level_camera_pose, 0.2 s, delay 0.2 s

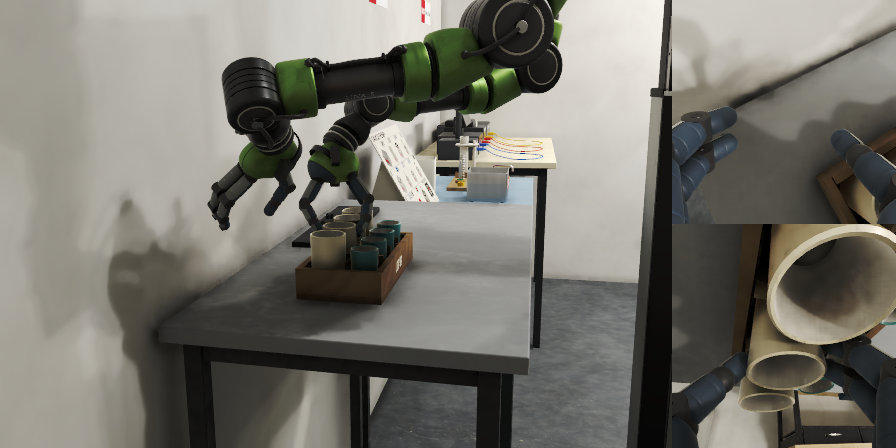R -1 262 1172, 5 88 -47, 100 -1 10, 50, tips 0 -33 145, 12 33 147, -12 34 146. L -142 209 1064, -39 80 45, 75 0 66, 72, tips 0 45 146, 12 -44 146, -12 -44 147. Base. Camera 355, 0 21 98, 100 2 0
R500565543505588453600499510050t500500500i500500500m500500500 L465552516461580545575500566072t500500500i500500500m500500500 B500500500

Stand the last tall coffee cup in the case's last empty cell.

R500564543504588453600499508058t500495500i500504500m500505500 L465552516461581545575500566072
